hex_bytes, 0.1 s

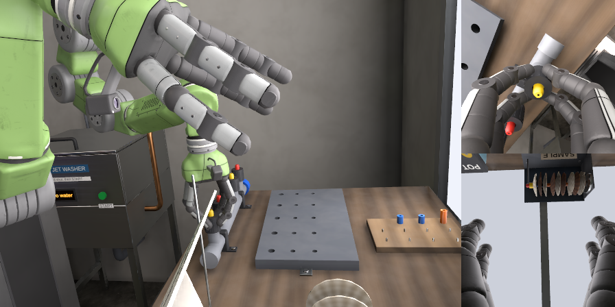R 20 42 315, 80 57 -17, 20 0 98, 126, tips 18 -74 147, 18 74 147, -18 74 147, -18 -74 147. L -74 334 732, 0 100 0, -95 0 -32, 9, tips 19 12 146, 18 -13 145, -18 -13 146, -18 12 145. Base. Camera 409, -3 26 97, 99 10 0

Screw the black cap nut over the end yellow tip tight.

800800800800800800000800800800800800800800800800800800800800800800800800800E5680085081C8007A481A8007A682780085B81A800800800
